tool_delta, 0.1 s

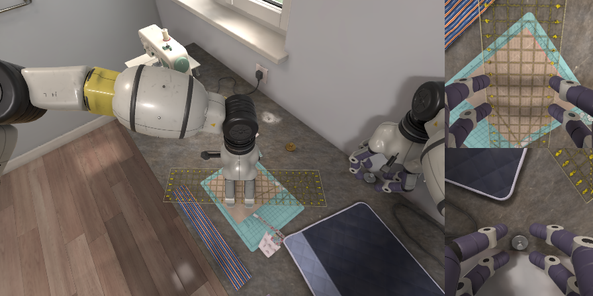R 452 691 367, 4 100 4, -70 0 72, 38, tips 29 -32 235, 29 32 235, -29 32 235, -29 -32 235. L 4 724 370, -1 100 0, 6 0 100, 108, tips 29 68 235, 29 -66 235, -29 -66 235, -29 71 235. Camera 758, -7 80 59, 100 8 0

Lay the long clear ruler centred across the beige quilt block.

R500500500500500500499t500500500i500500500m500500500r500500500 L501500507500498501485t500477497i500533495m500533495r500462495
